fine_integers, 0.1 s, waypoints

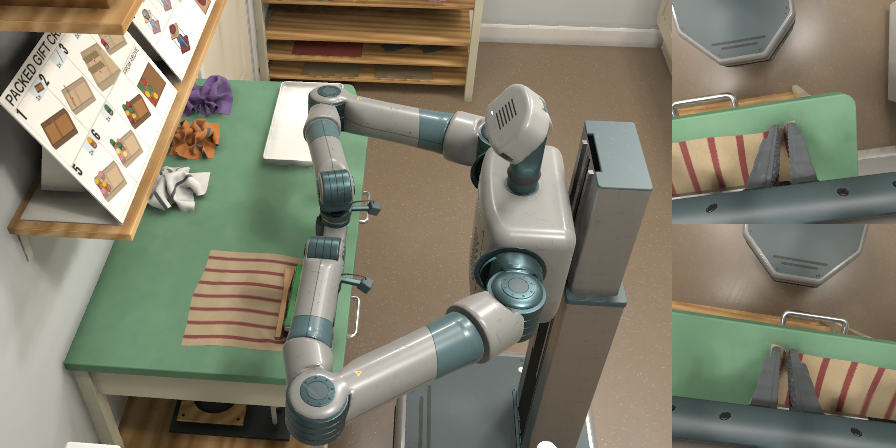R 434 -36 813, 0 0 -100, 0 100 0, 11. L 436 167 813, 0 1 -100, 0 100 1, 11. Base. Camera 289 1256 2195, 8 -72 -69, -100 -10 -2
43434,-3628,81326,-46,31382,-19,1116,43581,16703,81329,35,31374,107,1133,0,0,0

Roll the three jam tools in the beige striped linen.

43425,-3595,81100,68,31392,20,561,43588,16694,81044,-22,31431,-12,419,-8,21,0
